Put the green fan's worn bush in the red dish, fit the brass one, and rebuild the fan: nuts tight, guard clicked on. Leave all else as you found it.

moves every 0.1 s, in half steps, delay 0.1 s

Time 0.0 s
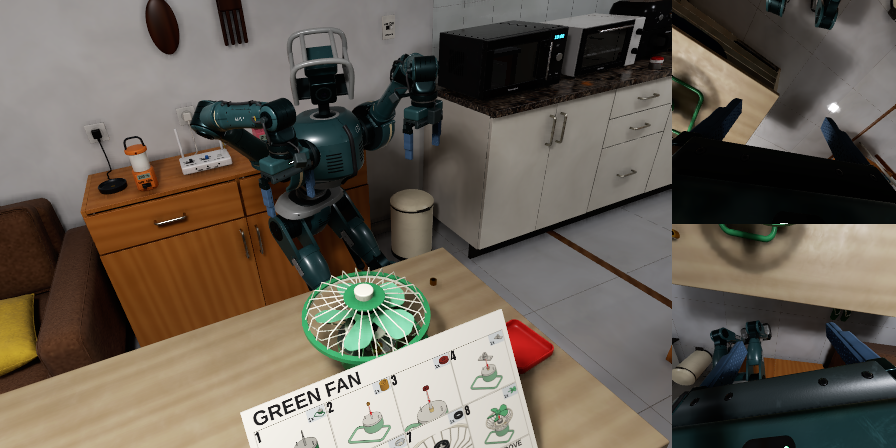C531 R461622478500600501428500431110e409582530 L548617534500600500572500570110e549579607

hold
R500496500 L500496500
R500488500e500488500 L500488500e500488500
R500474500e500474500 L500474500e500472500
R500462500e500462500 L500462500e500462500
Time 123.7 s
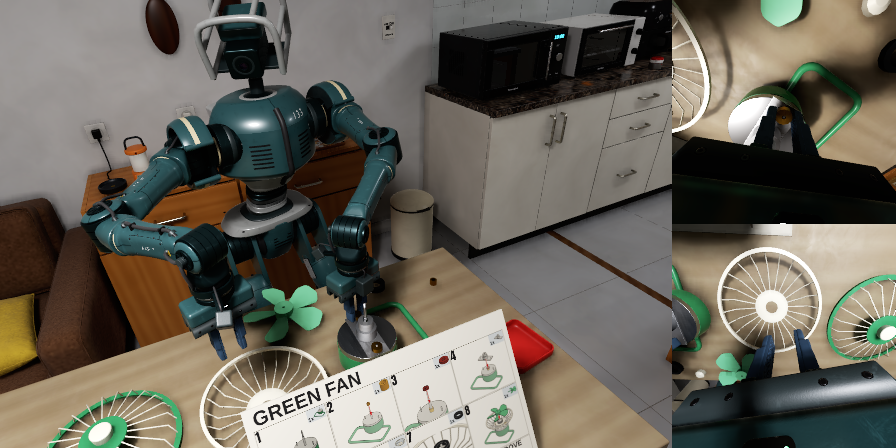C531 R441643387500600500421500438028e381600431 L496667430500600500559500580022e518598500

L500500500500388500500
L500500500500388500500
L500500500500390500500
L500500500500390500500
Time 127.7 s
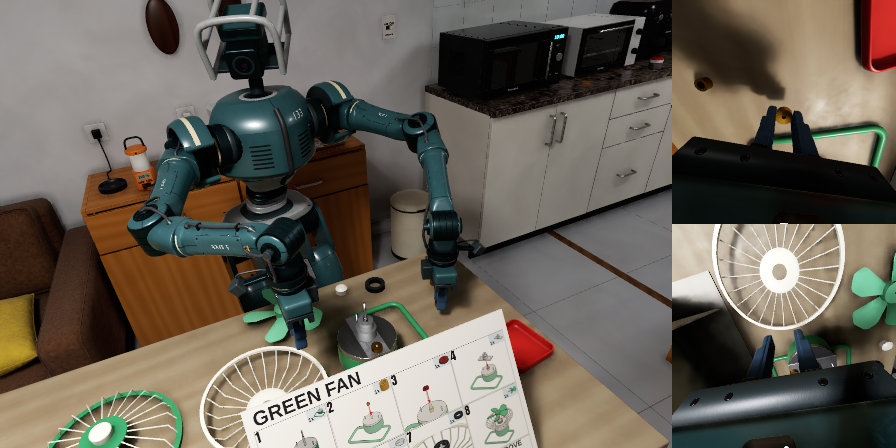C531 R471648397499600500466499594028e405603430 L547680448500600500495500400022e545599518

R598522534500520500500 L500522500
R599524532500520500500 L498520499
R598530531498520499500e594496538 L500514500
R585538528498518499500 Le497498495
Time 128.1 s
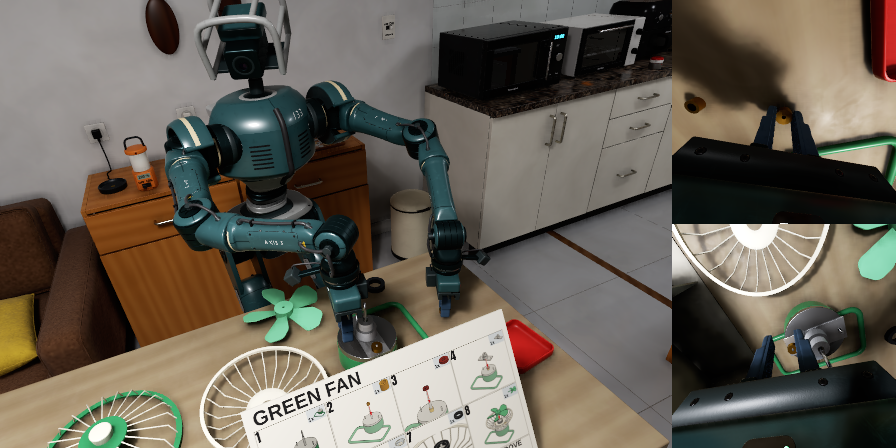C531 R496654405499600500483500598028e431604438 L548686449500600500492500400022e544603518

R550538517500512500500
R516534505
R501520498
hold
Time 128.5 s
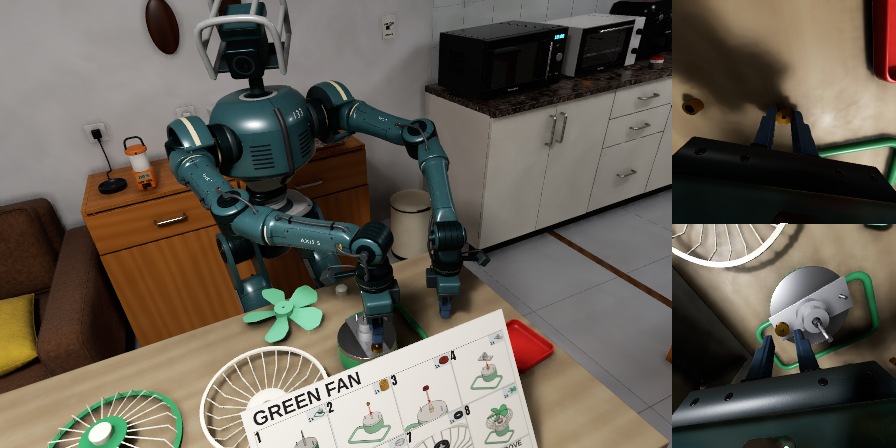C531 R505661408499600500490500599028e438606442 L548686449500600500492500400022e544602517

hold
hold
R500518497498498499500 L498504499502500501510
R501534496 L498504499502500501507
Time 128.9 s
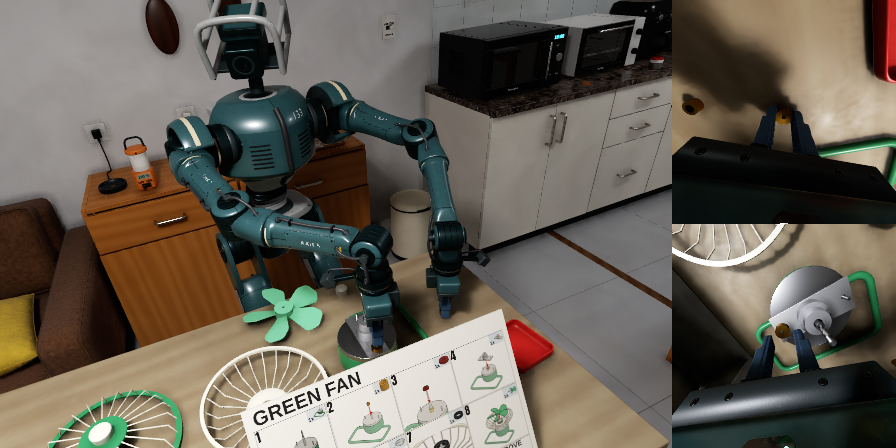C531 R505662408500600500490500599028e438606442 L548686449500600500492500400023e544602517

R501536496500496500500
R501524498
R500512500500498500500
hold
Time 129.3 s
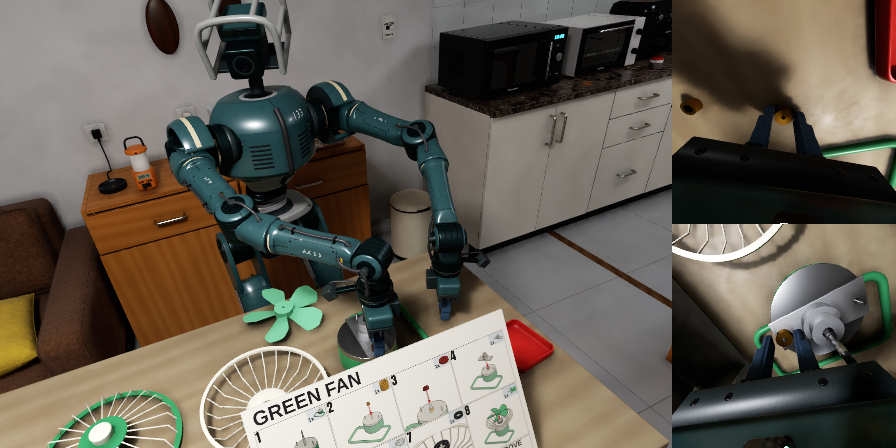C531 R505668408500600500487500599028e439609444 L548687448500600500492500400029e543603517

hold
R500500500500500500472
hold
hold
hold
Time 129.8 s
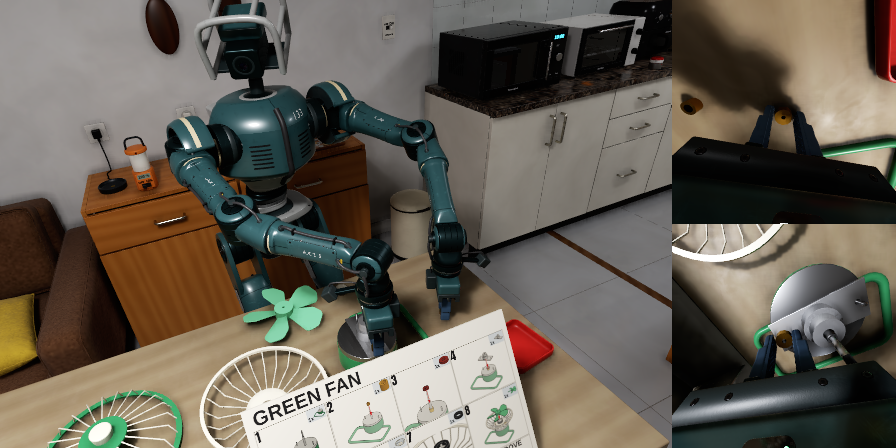C531 R505668408500600500487500599022e439609444 L548687448500600500492500400029e543603517

R500500500500492500500 L502496501500504500500
R500500500500454500500 L502482501500516500500
R500500500500414500500 L502466501500530500500
R500500500500394500500 L509444515500538500500
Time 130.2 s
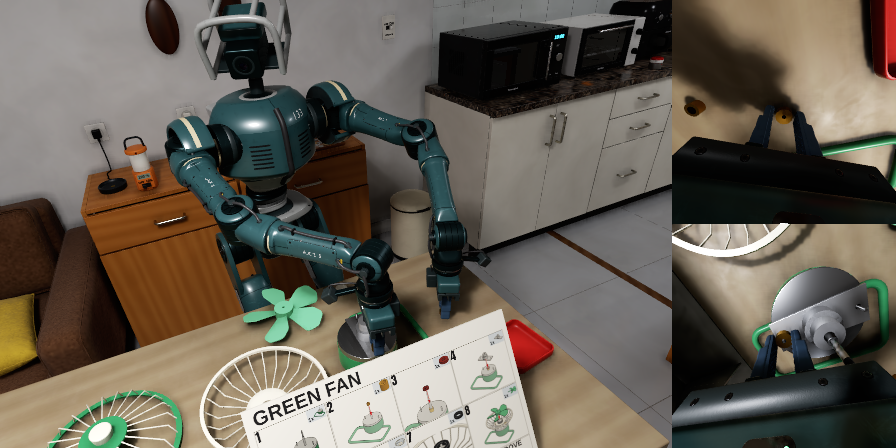C531 R505668408500600500473500596021e439609444 L548685449500600500487500401029e544602517

R500500500500390500500 L518428529500538500500
R500500500500388500500 L526422538500538500500
R500500500500388500500 L526424541500538500500
R500500500500390500500e500492497 L530426543500536500500
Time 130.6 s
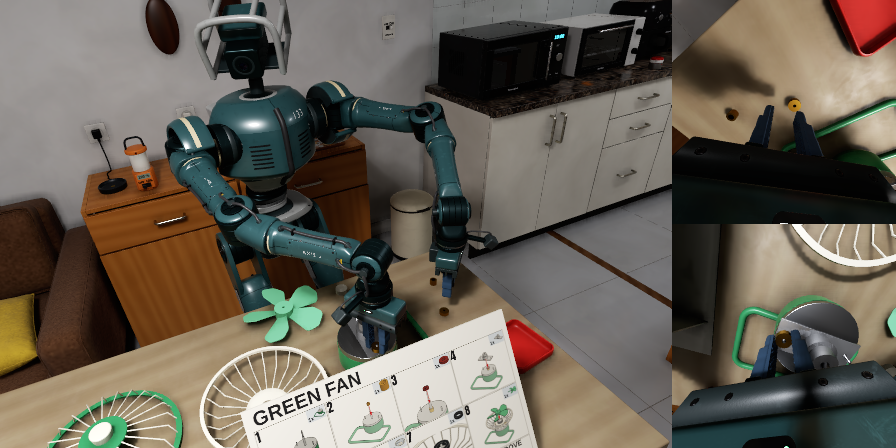C531 R505668408500600500412500547021e439609444 L552671454500600500459500409029e551592525

R500500500500390500500 L528428545502536501500
R500500500500390500500 L530428546502538501500
R501500498500390500500 L530428546502538501500
R501500498500388500500 L530430546502538501500
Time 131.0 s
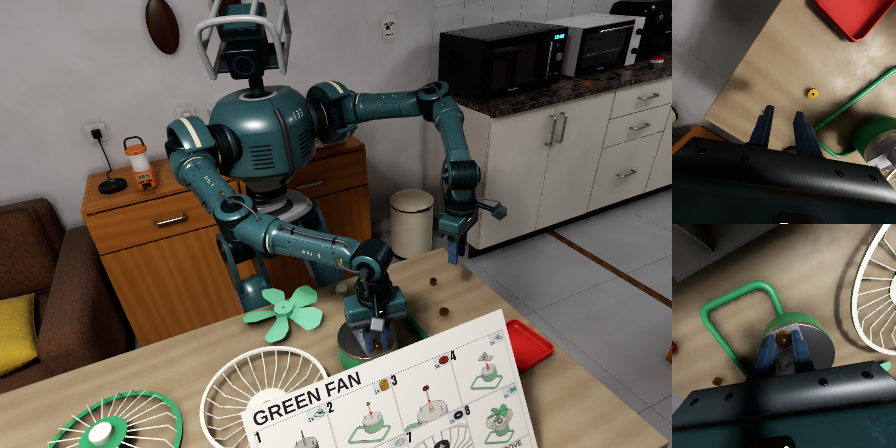C531 R505668408500600500406500467021e439609443 L558655464500600500435500424029e557583537

R501500498500388500500 L528434542500534500500
R501500498500390500500e500492500 L517460526500522500500
R501500498500390500500 L507488508
R501500498500390500500
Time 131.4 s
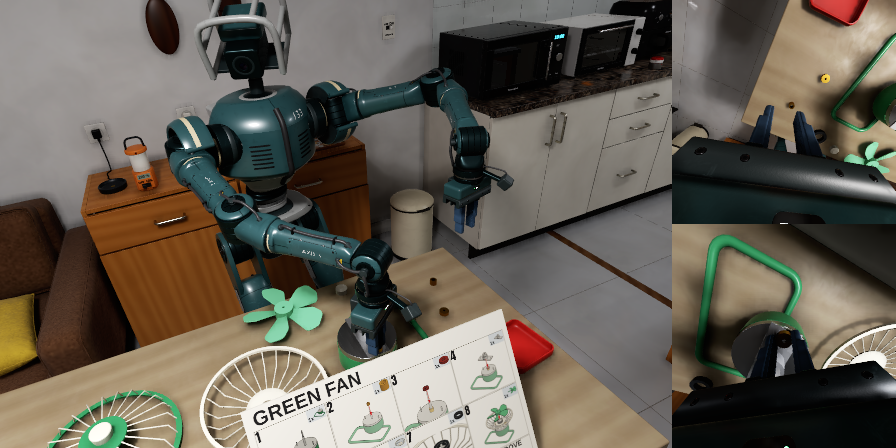C531 R505668408500600500460500408021e439608443 L563642472500600499419500441029e561578547

R501500498500390500500
R501500498500388500500
R501500498500388500500
R500500500500390500500e497496498
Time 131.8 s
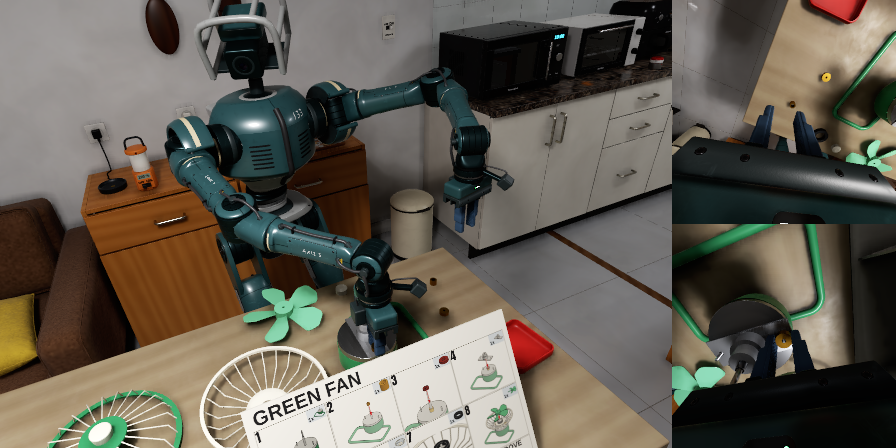C531 R505668408500600500541500409021e439608443 L563642472500600500419500441029e561578546

R500500500500390500500
R500500500500388500500 L500500500
R501500498500388500500
R500500500500390500500
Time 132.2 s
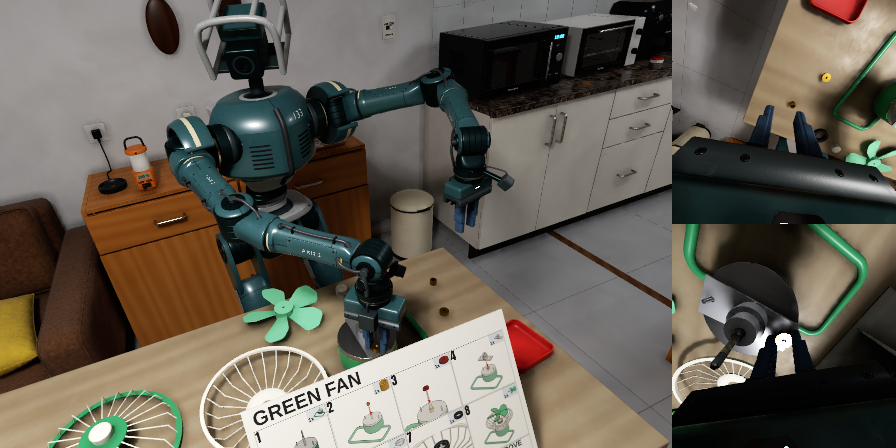C531 R505668408500600500595500468021e439608443 L563642472500600500419500441029e561578546

R500500500500390500500e498496499
R500500500500390500500
R500500500500396500500
R500500500500434500500
